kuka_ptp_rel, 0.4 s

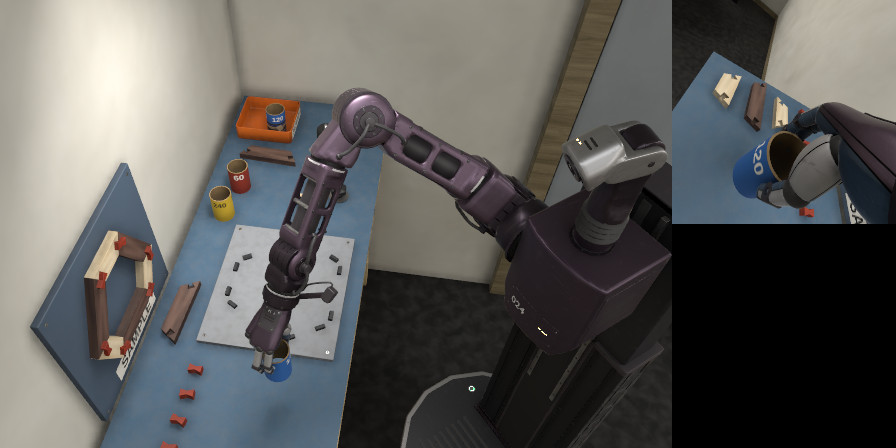R joints -43 147 10 107 -30 4 156, 521 -207 167, -1 0 -100, 86 50 -1, 45, tips 13 10 104, 20 67 106, 5 68 105, -8 36 47, -18 35 42. Torso joints 691. Base. Camera 688 304 1165, -32 -56 -77, -86 50 0

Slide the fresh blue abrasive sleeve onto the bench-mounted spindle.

PTP_REL {A1 1.99, A2 -2.31, A3 -1.59, A4 1.47, A5 -0.38, A6 0.05, A7 -0.89}
GRIP(29.9)
